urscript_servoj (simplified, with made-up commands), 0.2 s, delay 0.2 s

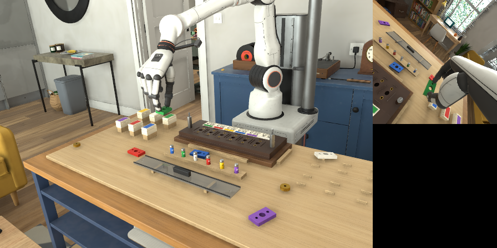R joints 27 -2 111 19 50 -68, 575 -155 997, 3 -1 -100, 99 16 3, 20, tips 22 38 176, 23 94 177, 9 64 89, -14 61 80, -31 59 73. Torso joints 407. Base. Camera 1372 619 1358, -71 -60 -37, -62 78 -7
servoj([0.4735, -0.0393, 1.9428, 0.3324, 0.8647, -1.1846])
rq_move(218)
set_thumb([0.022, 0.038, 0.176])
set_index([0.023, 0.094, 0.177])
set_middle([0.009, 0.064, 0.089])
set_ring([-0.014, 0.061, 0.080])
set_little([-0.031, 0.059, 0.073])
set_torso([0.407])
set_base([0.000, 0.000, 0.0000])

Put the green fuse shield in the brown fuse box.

servoj([0.3075, -0.2914, 2.1674, 0.1513, 0.7613, -0.7569])
rq_move(247)
set_thumb([0.023, 0.055, 0.171])
set_index([0.025, 0.075, 0.171])
set_middle([0.009, 0.064, 0.090])
set_ring([-0.014, 0.061, 0.079])
set_little([-0.030, 0.059, 0.073])
